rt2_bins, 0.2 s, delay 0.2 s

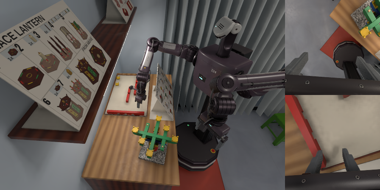R 503 -276 874, 10 -5 -99, -78 -62 -5, 44. L 458 307 1180, 0 1 -100, 0 -100 -1, 110. Base. Camera 880 493 1806, -34 -64 -69, -87 49 -3

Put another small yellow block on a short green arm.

0 132 92 130 123 122 139 153 128 128 128 128 128 128 0 128 128 128
